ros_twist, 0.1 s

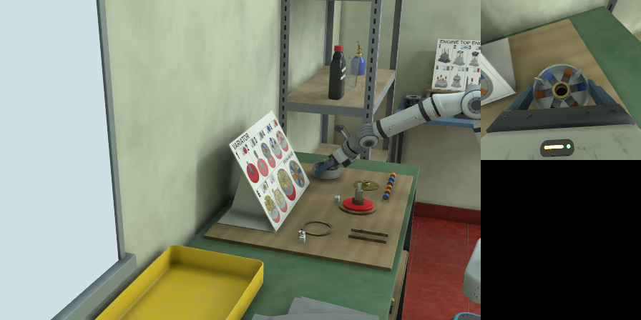R 718 60 45, 71 -8 -70, -11 -99 0, 102. Base. Camera -25 1949 799, 48 -81 -34, -86 -51 0

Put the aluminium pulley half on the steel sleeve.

twist: {linear: {x: -0.003, y: 0.003, z: 0.043}, angular: {x: 0.00, y: 0.00, z: 0.00}}
gripper: {position: 0.092}
cmd_vel: {linear: {x: 0.000, y: 0.000}, angular: {z: 0.00}}
